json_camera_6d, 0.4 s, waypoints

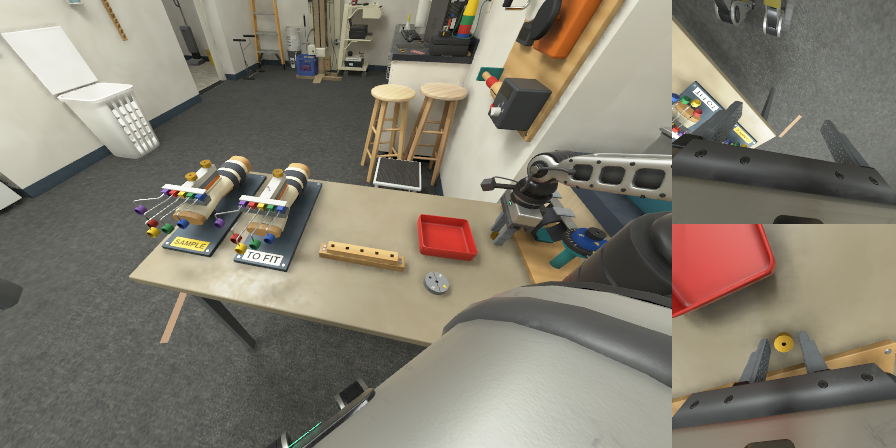R 436 27 603, 0 68 73, 32 -70 64, 40. L -345 82 175, 0 68 73, -86 37 -35, 110. Base. Head -31 47. Camera 1279, 0 -68 -73
{"right": {"position": [0.436, 0.027, 0.603], "rotation": [-0.947, -0.233, 0.221, 0.321, -0.695, 0.643], "gripper": 0.040}, "left": {"position": [-0.345, 0.082, 0.175], "rotation": [0.510, 0.631, -0.584, -0.860, 0.374, -0.347], "gripper": 0.110}, "base": [0.000, 0.000, 0.000], "head": [-0.534, 0.824]}

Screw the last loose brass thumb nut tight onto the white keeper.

{"right": {"position": [0.435, 0.029, 0.604], "rotation": [-0.948, -0.232, 0.219, 0.319, -0.696, 0.644], "gripper": 0.012}, "left": {"position": [-0.345, 0.082, 0.175], "rotation": [0.510, 0.631, -0.584, -0.860, 0.374, -0.347], "gripper": 0.110}, "base": [0.000, 0.000, 0.000], "head": [-0.534, 0.824]}
